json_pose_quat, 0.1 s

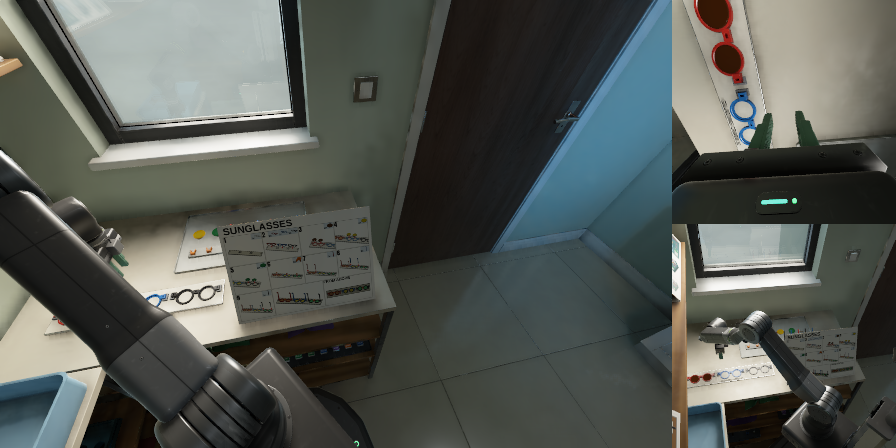R 699 50 94, 0 0 -100, 81 -58 0, 32. Base. Head -46 45. Camera -111 -58 777, 49 -51 -71, -72 -69 0
{"arm": {"position": [0.699, 0.050, 0.094], "rotation": [0.002, -0.890, -0.456, 0.000], "gripper": 0.032}, "base": [0.000, 0.000, 0.000], "head": [-0.806, 0.789]}

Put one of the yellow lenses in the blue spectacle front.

{"arm": {"position": [0.709, -0.010, 0.094], "rotation": [0.002, -0.896, -0.444, 0.000], "gripper": 0.038}}
